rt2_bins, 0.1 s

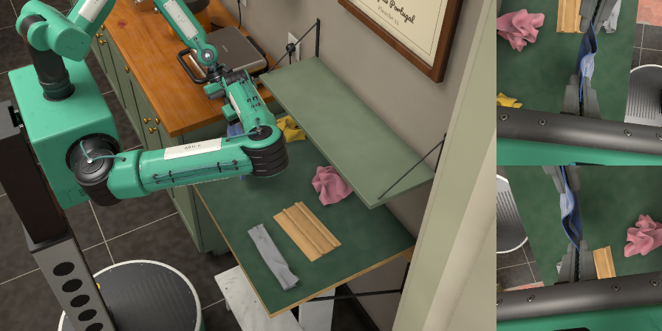R 546 -51 303, 13 13 -98, 99 0 13, 3. L 549 33 297, 11 -57 -81, -99 -1 -13, 3. Base. Camera 24 -1251 1504, 28 63 -72, 89 -45 -5

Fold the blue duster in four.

0 133 134 124 128 122 128 247 133 134 124 128 122 128 255 128 128 128
